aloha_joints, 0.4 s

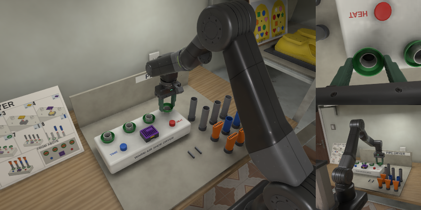R joints -2 51 72 1 58 2, 642 -42 118, 0 1 -100, 0 100 1, 56. Torso joints 506. Base. Camera 44 415 743, 64 -43 -63, -56 -83 0
[-0.036, 0.884, 1.250, 0.010, 1.008, 0.027, 0.51, 0.506, 0.000, 0.000, 0.000]

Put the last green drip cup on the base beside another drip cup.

[-0.036, 0.901, 1.254, 0.010, 0.986, 0.027, 0.46, 0.506, 0.000, 0.000, 0.000]
